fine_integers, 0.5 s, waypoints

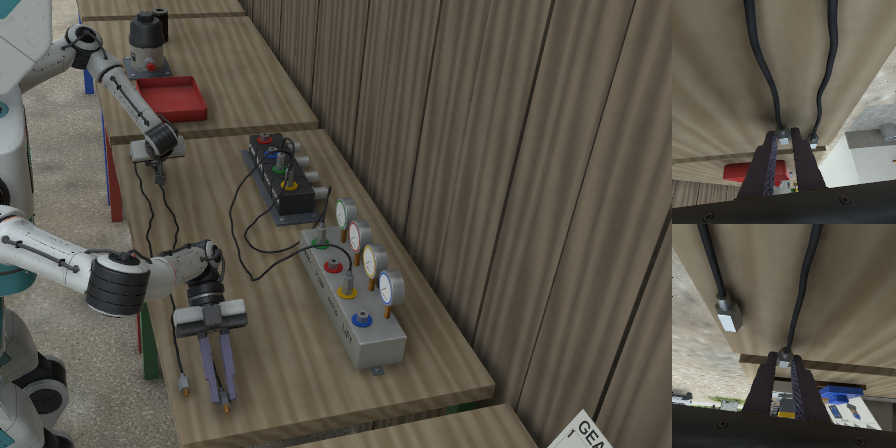R 431 -455 33, 1 -76 -65, 100 -2 4, 20. L 444 426 28, 3 76 -65, -100 0 -4, 20. Base. Camera 175 -1520 1144, 32 77 -55, 94 -33 9
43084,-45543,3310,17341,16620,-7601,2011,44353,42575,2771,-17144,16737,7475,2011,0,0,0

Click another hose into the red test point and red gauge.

48511,-39017,15080,20066,13823,-1485,0,48480,42232,10640,-20085,13614,1505,7,-7,2,2
